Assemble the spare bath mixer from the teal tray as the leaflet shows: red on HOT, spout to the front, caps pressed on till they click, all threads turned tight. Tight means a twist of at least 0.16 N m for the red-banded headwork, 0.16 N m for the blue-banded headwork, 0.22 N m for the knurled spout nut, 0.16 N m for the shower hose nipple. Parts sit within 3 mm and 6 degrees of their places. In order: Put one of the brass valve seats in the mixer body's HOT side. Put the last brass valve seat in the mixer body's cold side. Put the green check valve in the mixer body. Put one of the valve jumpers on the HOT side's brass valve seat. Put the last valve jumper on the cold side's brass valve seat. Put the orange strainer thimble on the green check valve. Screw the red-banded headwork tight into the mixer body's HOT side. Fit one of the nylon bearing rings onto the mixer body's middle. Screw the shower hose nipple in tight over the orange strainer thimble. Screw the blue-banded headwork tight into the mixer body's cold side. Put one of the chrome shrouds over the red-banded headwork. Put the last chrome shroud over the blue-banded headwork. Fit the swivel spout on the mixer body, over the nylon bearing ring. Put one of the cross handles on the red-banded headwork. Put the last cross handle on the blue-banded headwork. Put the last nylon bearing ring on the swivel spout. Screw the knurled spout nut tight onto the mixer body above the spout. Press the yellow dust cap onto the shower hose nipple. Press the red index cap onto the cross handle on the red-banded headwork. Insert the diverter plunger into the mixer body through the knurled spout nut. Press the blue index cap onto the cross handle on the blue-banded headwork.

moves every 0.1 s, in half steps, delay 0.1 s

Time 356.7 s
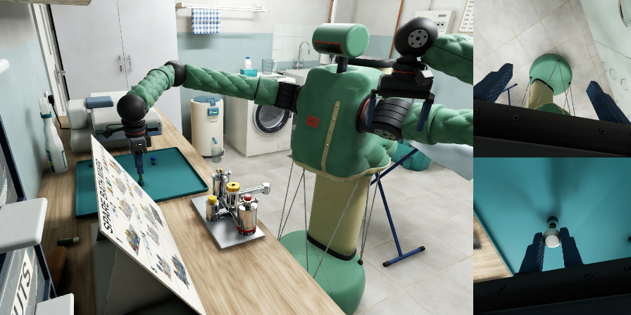C525 R424613481500600500458500591024e436551607 L607560438500600500405500530110e717552402

R551420475
R566432466e509464457
R576440462
R582448457
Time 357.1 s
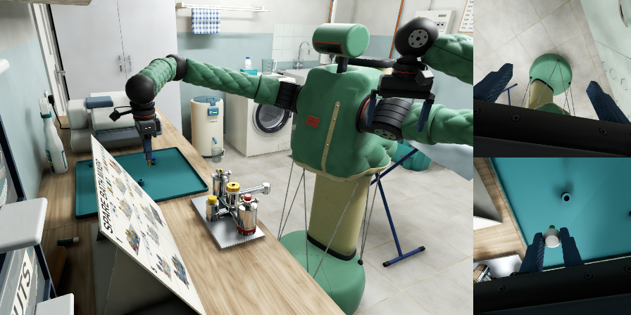C525 R438598474500600500458500591024e438543600 L607560437500600500405500530110e717552402

R584454456
R587462457e513476438
R590468454e515476434
R592472453e517480430
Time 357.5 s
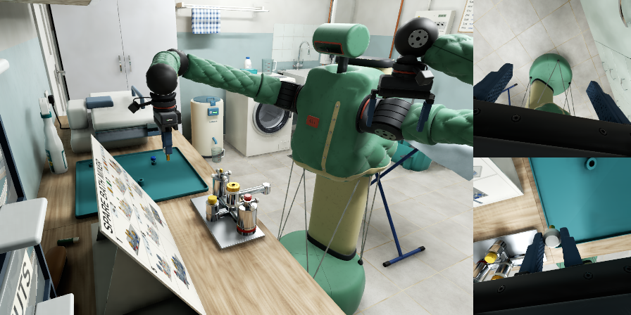C525 R456590463500600500458500591024e441537589 L606560438500600500405500530110e717552402

R593476452e519482429
R592482453e520484427
R590486454e521488425
R592492453e522492424
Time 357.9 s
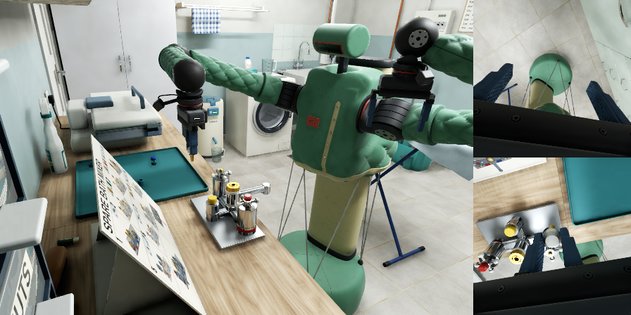C525 R477586452500600500458500591024e445532575 L607560437500600500405500530110e717552402

R590498454e526494421
R590508454e526500421
R584516456e526508421
R565526467e520512437
